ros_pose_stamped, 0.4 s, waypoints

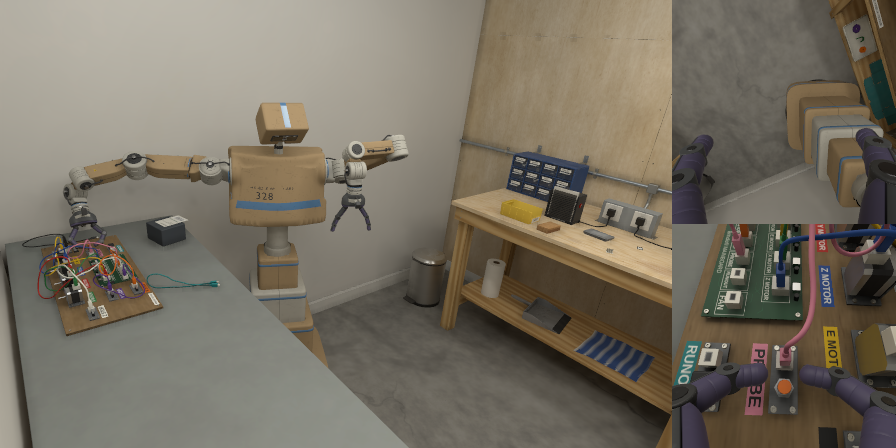R 194 -731 38, 58 28 -76, 42 -91 0, 25, tips 0 -21 129, 0 20 130. L 313 262 145, 0 0 -100, 0 -100 0, 126, tips 0 75 146, 0 -74 147. Base. Camera 1847 -171 814, -90 22 -38, 21 98 6
right_pose: {position: {x: 0.1938, y: -0.7313, z: 0.0376}, orientation: {x: -0.917, y: -0.204, z: -0.334, w: 0.076}}
right_gripper: {position: 0.0249}
right_thumb: {thumb_x: 0.0000, thumb_y: -0.0211, thumb_z: 0.1291}
right_index: {index_x: 0.0000, index_y: 0.0204, index_z: 0.1303}
left_pose: {position: {x: 0.3130, y: 0.2620, z: 0.1450}, orientation: {x: 1.000, y: 0.001, z: -0.001, w: 0.000}}
left_gripper: {position: 0.1261}
left_thumb: {thumb_x: 0.0000, thumb_y: 0.0746, thumb_z: 0.1460}
left_index: {index_x: 0.0000, index_y: -0.0740, index_z: 0.1466}
base: {forward: 0.0000, left: 0.0000, turn_left: 0.000}

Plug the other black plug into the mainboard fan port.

right_pose: {position: {x: 0.1908, y: -0.7327, z: 0.0410}, orientation: {x: -0.917, y: -0.204, z: -0.335, w: 0.075}}
right_gripper: {position: 0.0255}
right_thumb: {thumb_x: 0.0000, thumb_y: -0.0210, thumb_z: 0.1300}
right_index: {index_x: 0.0000, index_y: 0.0214, index_z: 0.1303}
left_pose: {position: {x: 0.3130, y: 0.2620, z: 0.1448}, orientation: {x: 1.000, y: 0.001, z: 0.000, w: 0.000}}
base: {forward: 0.0000, left: -0.0001, turn_left: 0.000}
